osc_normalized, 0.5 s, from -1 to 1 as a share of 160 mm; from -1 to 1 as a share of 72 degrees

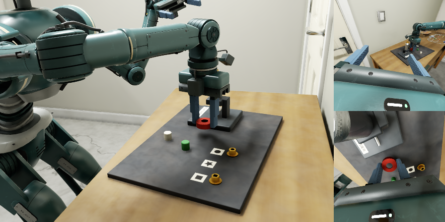R 545 -166 52, 1 0 -100, 89 -46 1, 39. L 452 294 269, 66 -75 -8, -73 -62 -26, 110. Base. Camera 591 -880 380, -17 91 -39, 98 16 -6

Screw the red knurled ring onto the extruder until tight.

[-0.003, 0.002, 0.239, -0.007, -0.001, 0.285, 0.39, 0.000, 0.000, 0.000, 0.000, 0.000, 0.000, -1.00, 0.000, 0.000, 0.000]
